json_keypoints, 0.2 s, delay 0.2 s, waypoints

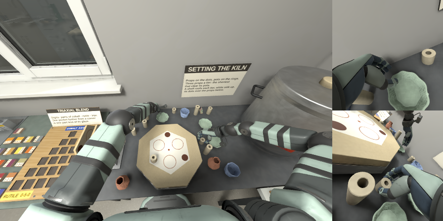R 438 -263 38, -19 18 -97, 71 71 0, 24, tips 13 22 104, 18 58 105, 3 60 105, -10 55 103. L 694 4 52, 6 -37 -93, -97 -24 3, 30, tips 12 -18 104, 18 -60 105, 3 -61 105, -10 -61 102. Base. Head -4 49. Camera 134 -8 699, 66 -5 -75, -7 -100 0
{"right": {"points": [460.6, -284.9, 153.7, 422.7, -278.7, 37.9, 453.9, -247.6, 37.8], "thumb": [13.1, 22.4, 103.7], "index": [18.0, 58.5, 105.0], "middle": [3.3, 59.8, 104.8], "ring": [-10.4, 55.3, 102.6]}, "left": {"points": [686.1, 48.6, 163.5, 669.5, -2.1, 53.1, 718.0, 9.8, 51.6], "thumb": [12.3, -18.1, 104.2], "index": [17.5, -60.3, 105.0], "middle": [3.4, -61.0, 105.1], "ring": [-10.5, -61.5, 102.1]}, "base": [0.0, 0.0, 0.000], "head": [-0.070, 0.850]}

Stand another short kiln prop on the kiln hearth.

{"right": {"points": [451.1, -274.5, 233.7, 418.8, -262.8, 117.8, 439.3, -242.1, 117.9], "thumb": [13.8, 33.8, 101.0], "index": [17.7, 50.6, 103.5], "middle": [3.4, 55.6, 103.6], "ring": [-10.4, 54.4, 102.6]}, "left": {"points": [686.1, 48.8, 164.0, 669.3, -1.6, 53.5, 718.2, 10.4, 52.1], "thumb": [12.1, -17.0, 104.3], "index": [17.5, -60.4, 105.0], "middle": [3.4, -61.1, 105.0], "ring": [-10.5, -61.4, 102.1]}, "base": [-0.6, -0.6, 0.000]}
